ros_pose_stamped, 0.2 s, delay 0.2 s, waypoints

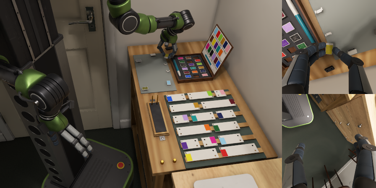R 180 -232 1024, 36 -4 -93, 93 -9 36, 126, tips 0 -75 146, 12 74 147, -12 74 147. L 260 549 874, 0 0 -100, -100 -6 -1, 15, tips 0 17 145, 12 -16 146, -12 -16 147. Base. Camera 536 -556 1708, -25 65 -71, 93 38 2
right_pose: {position: {x: 0.1798, y: -0.2321, z: 1.0239}, orientation: {x: 0.729, y: 0.660, z: 0.122, w: 0.135}}
right_gripper: {position: 0.1261}
right_thumb: {thumb_x: 0.0000, thumb_y: -0.0749, thumb_z: 0.1456}
right_index: {index_x: 0.0115, index_y: 0.0737, index_z: 0.1467}
right_middle: {middle_x: -0.0115, middle_y: 0.0737, middle_z: 0.1467}
left_pose: {position: {x: 0.2601, y: 0.5486, z: 0.8745}, orientation: {x: -0.728, y: 0.685, z: 0.000, w: 0.003}}
left_gripper: {position: 0.0154}
left_thumb: {thumb_x: 0.0000, thumb_y: 0.0168, thumb_z: 0.1447}
left_index: {index_x: 0.0115, index_y: -0.0157, index_z: 0.1464}
left_middle: {middle_x: -0.0115, middle_y: -0.0156, middle_z: 0.1466}
base: {forward: 0.0000, left: 0.0000, turn_left: 0.000}

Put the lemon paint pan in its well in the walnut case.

right_pose: {position: {x: 0.1791, y: -0.2330, z: 1.0238}, orientation: {x: 0.728, y: 0.661, z: 0.121, w: 0.136}}
right_index: {index_x: 0.0115, index_y: 0.0736, index_z: 0.1468}
right_middle: {middle_x: -0.0115, middle_y: 0.0736, middle_z: 0.1468}
left_pose: {position: {x: 0.2966, y: 0.5603, z: 0.8758}, orientation: {x: -0.602, y: 0.799, z: -0.001, w: 0.003}}
left_gripper: {position: 0.0010}
left_thumb: {thumb_x: 0.0000, thumb_y: 0.0132, thumb_z: 0.1436}
left_index: {index_x: 0.0115, index_y: -0.0123, index_z: 0.1449}
left_middle: {middle_x: -0.0115, middle_y: -0.0122, middle_z: 0.1449}
base: {forward: 0.0002, left: 0.0001, turn_left: 0.000}
